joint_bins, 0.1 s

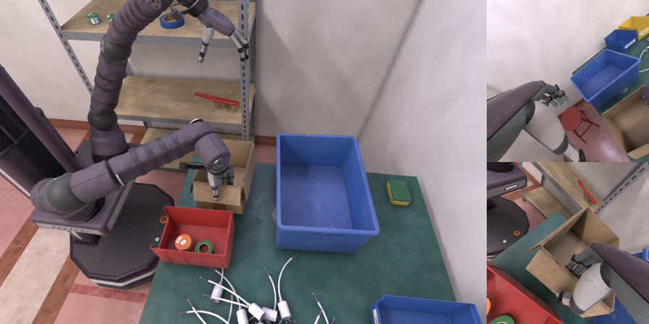R joints 12 42 52 74 -34 82 -57, 629 -122 145, 4 -34 -94, -9 94 -34, 14, tips 16 26 139, 22 55 141, 4 54 141, -12 51 136, -27 52 121. L joints -17 25 27 45 -47 89 23, 615 168 467, 0 0 -100, -100 0 0, 114, tips 15 24 137, 21 -109 141, 4 -109 140, -13 -110 136, -28 -111 118. Torso joints 323. Camera 799 -603 933, -10 62 -78, 99 13 -2

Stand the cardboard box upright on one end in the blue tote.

120 128 128 116 124 138 126 1 128 128 128 128 128 128 128 128 128 128 128 128 128 128 128 128 128 128 128 128 128 128 255 128 128 128 128 128 128 128 128 128 128 128 128 128 128 128 128
